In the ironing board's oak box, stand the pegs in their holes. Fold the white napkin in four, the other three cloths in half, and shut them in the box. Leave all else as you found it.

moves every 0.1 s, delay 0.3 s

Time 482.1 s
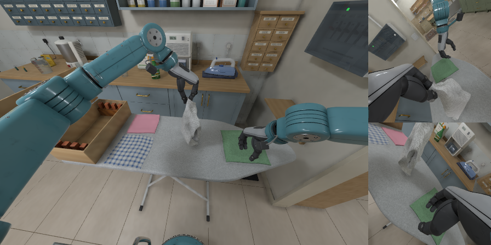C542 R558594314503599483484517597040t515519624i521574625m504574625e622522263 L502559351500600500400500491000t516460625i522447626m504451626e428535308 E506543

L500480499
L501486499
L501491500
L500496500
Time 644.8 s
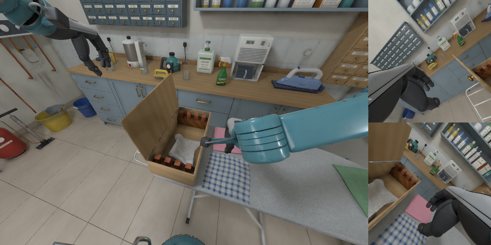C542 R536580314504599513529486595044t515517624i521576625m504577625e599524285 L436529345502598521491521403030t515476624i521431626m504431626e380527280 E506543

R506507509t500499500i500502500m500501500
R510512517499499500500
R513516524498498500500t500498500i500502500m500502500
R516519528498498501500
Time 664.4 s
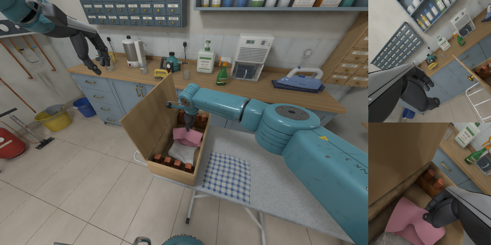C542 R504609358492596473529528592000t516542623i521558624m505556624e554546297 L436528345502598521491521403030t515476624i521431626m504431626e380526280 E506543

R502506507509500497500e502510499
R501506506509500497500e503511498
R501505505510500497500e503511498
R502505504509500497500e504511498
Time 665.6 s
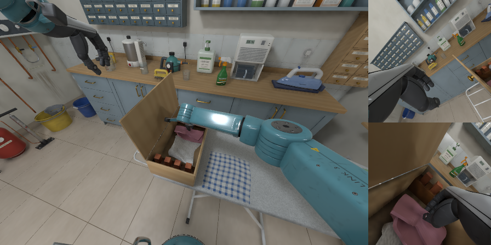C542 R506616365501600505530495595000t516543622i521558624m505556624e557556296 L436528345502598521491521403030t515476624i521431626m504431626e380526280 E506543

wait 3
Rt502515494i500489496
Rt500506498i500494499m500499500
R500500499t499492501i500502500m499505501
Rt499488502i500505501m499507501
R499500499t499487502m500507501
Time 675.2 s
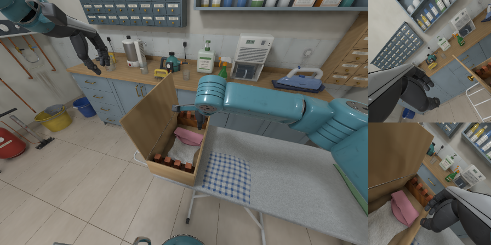C542 R515583340500600499517501599020t515529624i521564626m504564626e580542295 L436528345502598521491521403030t515476624i521431626m504431626e381526280 E506543

R489525531494505501500t501508498i500494498m500497499
R491525525494505501500t500499500i500499500m500499500
R493525518495504502500t500504499i500497500m500498500
R494525512496503502500t499497502i500502502m500500501
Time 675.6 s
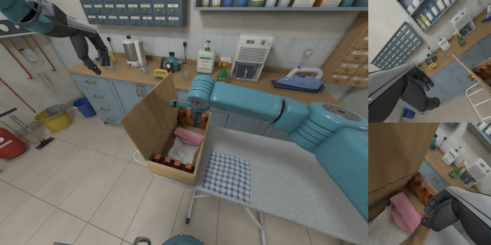C542 R511592351497599490523511597012t515533624i521560625m504561625e569546297 L436528345502598521491521403030t515476624i521431626m504431626e381526280 E506543

R495525509496502501500t500502500i500499500m500499500
R496524507497501501500t501509498i500495498m500497499e485507499
R496522505498501501500t500499500i500501500m500499500e488506499
R498517503499501501500
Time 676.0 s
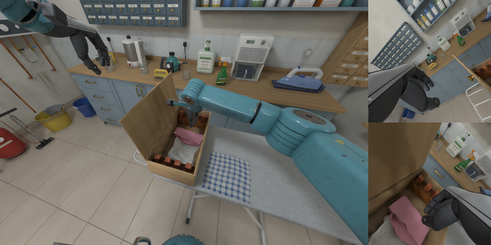C542 R507602358495598482528519594009t515535624i521558625m504560625e560550297 L436528345502598521491521403030t515476624i521431626m504431626e380526280 E506543

R499513501
R500510501m500501500
R500510500500500500500
R500508500
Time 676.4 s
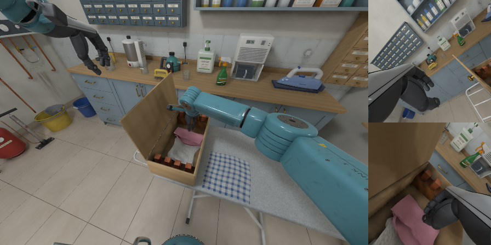C542 R506610359493597479529522593006t515537623i521558625m504558625e557552296 L436528345502598521491521403030t515476624i521431626m504431626e381526280 E506543

R500505500
hold
hold
hold
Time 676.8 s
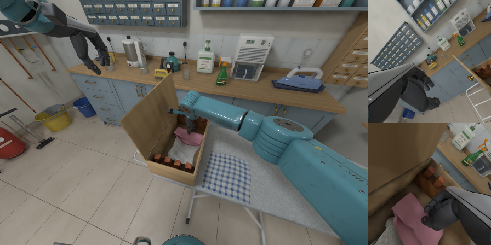C542 R506614359493597478529523593010t515534624i521559625m504559625e555555296 L436528345502598521491521403030t515476624i521431626m504431626e381526280 E506543

hold
R500501500
R500502500
R500503500
R500504500
R500504500
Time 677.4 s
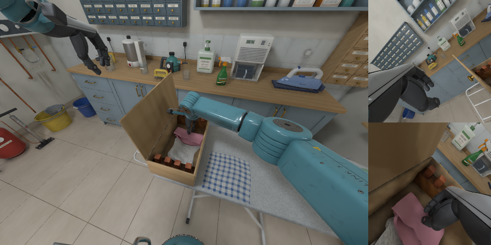C542 R506615359493597479529522593010t515534624i521559625m504559625e555555296 L436528345502598521491521403030t515476624i521431626m504431626e381526280 E506543

R500503499
R499502497i500501500
R499502496m500500501
R499502496
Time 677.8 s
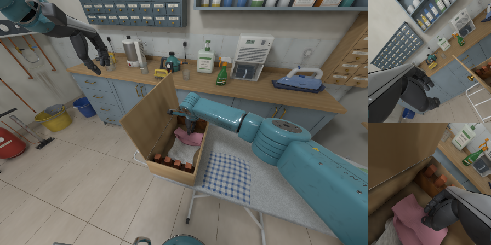C542 R506616359493597479529522593009t515534624i521558625m504559625e555555296 L436528345502598521491521403030t515476624i521431626m504431626e380526280 E506543

R500502497i500502501m500501501
R500501497i500503501
R499501497m500502501
R499501497
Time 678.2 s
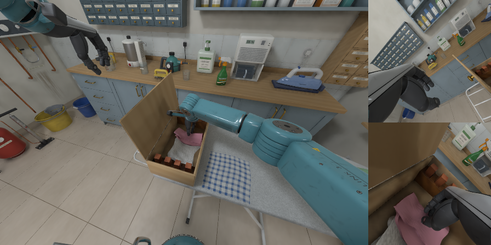C542 R506616358493597479529522593009t515534624i521558625m504558625e556556296 L436528345502598521491521403030t515476624i521431626m504431626e381526280 E506543

R499501497
hold
Rm500501500
hold
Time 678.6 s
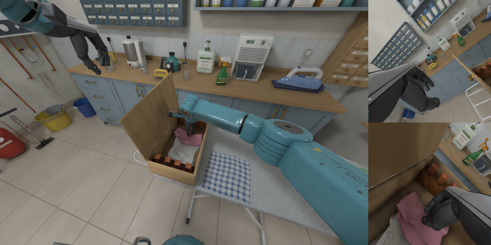C542 R505616357493597479529522593010t515534624i521560626m504559626e557556296 L436528345502598521491521403030t515476624i521431626m504431626e381526280 E506543

Ri501500500
Rm500499500
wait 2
Ri499500500
hold
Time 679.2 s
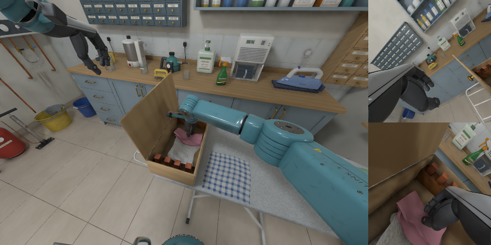C542 R505616357493597479529522593011t515534624i522560626m504560626e557556296 L436528345502598521491521403030t515476624i521431626m504431626e380526280 E506543

Ri499499500
hold
hold
hold
hold
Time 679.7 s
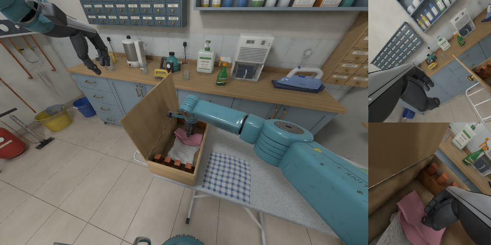C542 R505616356493597479529522593010t515534624i521559625m504559626e557556296 L436528345502598521491521403030t515476624i521431626m504431626e381526280 E506543

R500500499
Ri501501500
R500500498
R499500497
R499500496
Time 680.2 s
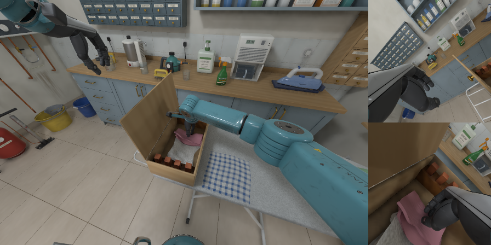C542 R505616356493597479529522593010t515534624i521559625m504559626e557556296 L436528345502598521491521403030t515476624i521431626m504431626e381526280 E506543

R499499496
R499499496
R499499496
R499499496
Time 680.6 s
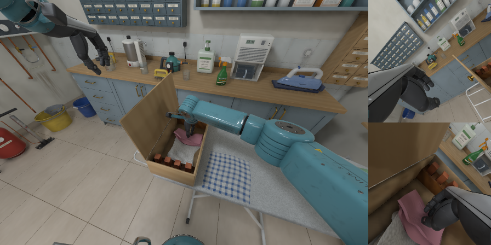C542 R505616355493597479529522593010t515534624i522560625m504559626e558556296 L436528345502598521491521403030t515476624i521431626m504431626e381526280 E506543

R499499497
R499500498
R499500499
hold
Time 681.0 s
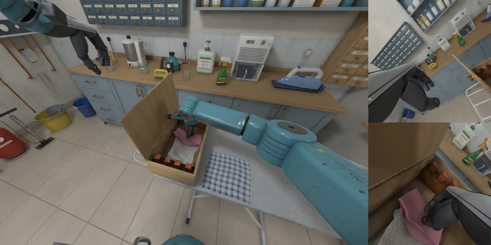C542 R505616353493597479529522593010t515534624i522560625m504559626e559557296 L436528345502598521491521403030t515476624i521431626m504431626e381526280 E506543

hold
R500498499
R500497499
R500496500
R500494500
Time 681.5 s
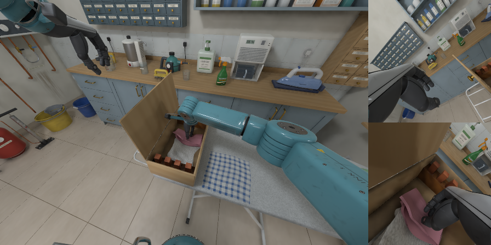C542 R504616353493597479529522593010t515534624i522560625m504559626e559557295 L436528345502598521491521403030t515476624i521431626m504431626e380526280 E506543

R500492500
R500491499
R501487498501499500500
R503481496502499499500t500499501m500501500e509489502
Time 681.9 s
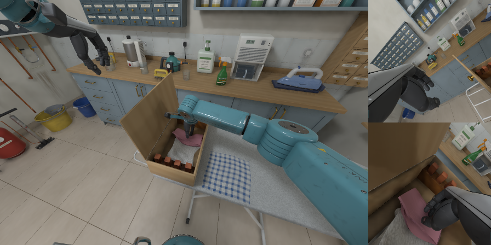C542 R504613353493597479529522593010t515534624i522560625m504559626e560555296 L436528345502598521491521403030t515476624i521431626m504431626e381526280 E506543

R504476495503499499500e512486502
R504474494503499499500t500499500i499501500m500502499
R504473494504499499500
R505474493504498499500t500498500i500502500m500502500
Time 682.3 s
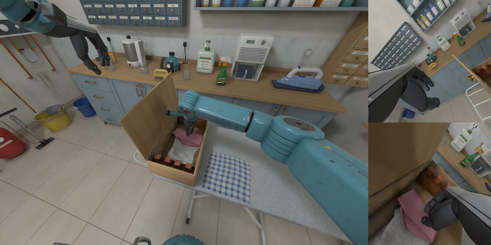C542 R505607352494598481528520594011t515533624i522560625m504560626e563552297 L436528345502598521491521403030t515476624i521431626m504431626e380526280 E506543

R508475490504497499500
R510478487504496498500t500498500i500502500m500502500
R513479484505496498500
R515481483506496498500t500498500i500502500m500502500
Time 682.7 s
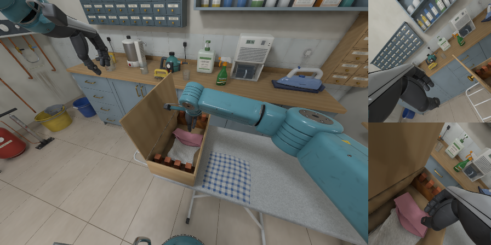C542 R507596349496599487526514595014t515532624i521561625m504562625e569547297 L436528345502598521491521403030t515476624i521431626m504431626e381526280 E506543

R515482483506496499500e524490495
R513483484505496499500
R510488487503496499500i500501500
R507492492502498499500
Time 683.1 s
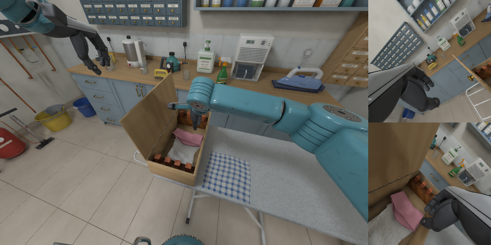C542 R512588343498600494521506597017t515531624i521563625m504563625e576545296 L436528345502598521491521403030t515476624i521431626m504431626e380526280 E506543

R503496497
hold
hold
R500500500
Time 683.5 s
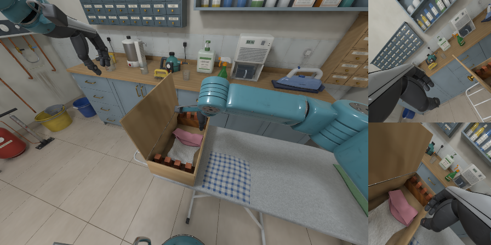C542 R517582338500600500517500599019t515530624i521564625m504564625e584542294 L436528345502598521491521403030t515476624i521431626m504431626e380526280 E506543

R500501500i500499500
R498503503
R495507507500501500500t501502500i500497500m500497500
R490513513500503500500t501506499i500497499m500498500
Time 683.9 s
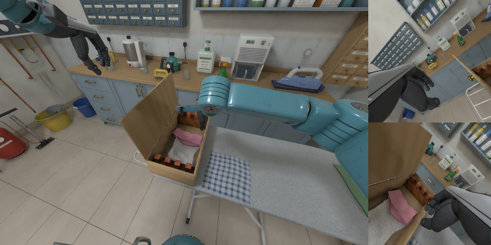C542 R517582338500600500517500599019t515530624i521564625m504564625e584542294 L436528345502598521491521403030t515476624i521431626m504431626e380526280 E506543

R486518519500504500500t500503500i500498500
R484521522500505500500t500502500i500498500m500499500
R484522522500505500500t501507498i500495499m500497499
R486524518501505500500t500502500i500497500m500496500
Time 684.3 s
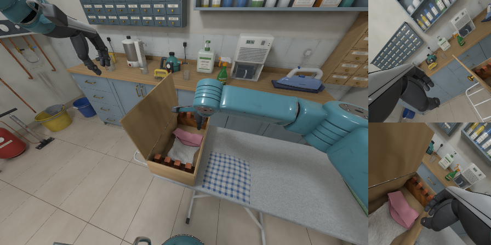C542 R513587343500600500520500598013t515533624i521561625m504562625e578544295 L436528345502598521491521403030t515476624i521431626m504431626e380526280 E506543

R489526513501504500500t500505498i500497499m500498499
R493528508t499498501i500500501m500499501e487511500
R495529505501502500500t500501500i500499500m500499500e490511499
R495528504t501507498i500495498m500497499
